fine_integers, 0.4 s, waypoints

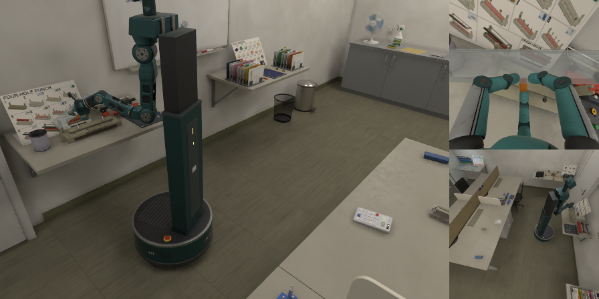R 533 96 151, 74 -26 -62, -40 -91 -9, 26, tips 0 -18 150, 15 9 150, -25 15 153. Base. Camera -908 1329 950, 32 -79 -52, -92 -39 2
53347,9580,15117,26715,-6309,13192,2650,0,-1801,14970,1494,863,15002,-2545,1469,15300,0,0,0

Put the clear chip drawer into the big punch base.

49958,7917,12427,28330,-8901,9421,1223,0,-1501,14870,794,463,14602,-944,569,14600,2,0,-2
